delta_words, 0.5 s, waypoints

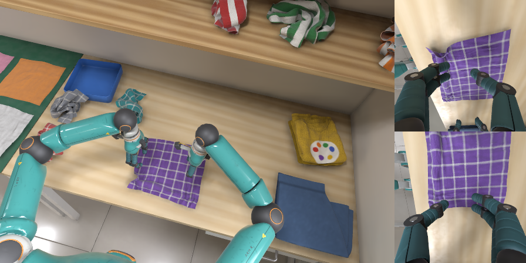R 29 941 440, -18 98 2, 19 2 98, 43, tips 0 -31 146, 12 29 147, -12 29 147. L -160 950 477, 9 99 -4, 37 1 93, 38, tips 0 28 145, 12 -27 146, -12 -27 146. Base. Camera 1842, 5 84 53, 100 -6 0

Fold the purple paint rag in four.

R right 0 open 1t500500500i500500500m500499500 L right 11 down 37 near 16 tipaway 2 cw 13 tipleft 5 close 7t500495500i500503500m500503500 B500500500
